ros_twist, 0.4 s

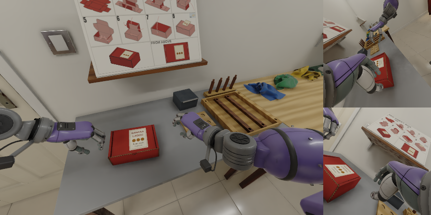R 444 -171 138, 51 16 -85, 81 25 53, 29, tips 15 24 124, 24 69 125, 6 69 125, -10 40 66. L 436 146 147, 3 -10 -99, -25 96 -10, 27, tips 15 -26 124, 24 -68 126, 6 -68 125, -10 -40 66. Base. Head -15 42. Camera 164 -22 530, 72 -19 -67, -26 -97 0

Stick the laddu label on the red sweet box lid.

right_twist: {linear: {x: 0.000, y: 0.000, z: 0.000}, angular: {x: 0.00, y: 0.00, z: 0.00}}
right_gripper: {position: 0.030}
right_thumb: {thumb_x: 0.000, thumb_y: 0.000, thumb_z: 0.000}
right_index: {index_x: 0.000, index_y: 0.000, index_z: 0.000}
right_middle: {middle_x: 0.000, middle_y: 0.000, middle_z: 0.000}
right_ring: {ring_x: 0.000, ring_y: 0.000, ring_z: 0.000}
left_twist: {linear: {x: -0.011, y: 0.107, z: 0.014}, angular: {x: -0.09, y: -0.02, z: 0.10}}
left_gripper: {position: 0.027}
left_thumb: {thumb_x: 0.000, thumb_y: 0.000, thumb_z: 0.000}
left_index: {index_x: 0.000, index_y: 0.000, index_z: 0.000}
left_middle: {middle_x: 0.000, middle_y: 0.000, middle_z: 0.000}
left_ring: {ring_x: 0.000, ring_y: 0.000, ring_z: 0.000}
cmd_vel: {linear: {x: 0.000, y: 0.000}, angular: {z: 0.000}}
head: {pan: 0.00, tilt: 0.00}
